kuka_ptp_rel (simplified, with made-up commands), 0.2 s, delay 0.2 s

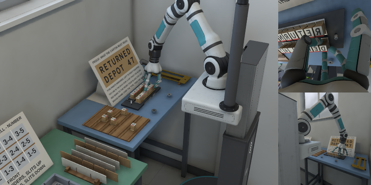R joints 24 36 112 15 36 121, 507 -158 50, 1 17 -99, -92 -37 -7, 33, tips 0 -24 147, 95 -31 142, 13 18 146, -16 22 147, -96 -31 142. Torso joints 754. Base. Camera -392 1678 1220, 41 -76 -51, -88 -47 -1

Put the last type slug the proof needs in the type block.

PTP_REL {A1 0.01, A2 -0.30, A3 0.00, A4 -0.17, A5 0.34, A6 -0.06}
GRIP(34.3)
SET_index({index_x 4.2, index_y -1.5, index_z -3.1})
SET_little({little_x -4.2, little_y -1.1, little_z -3.6})
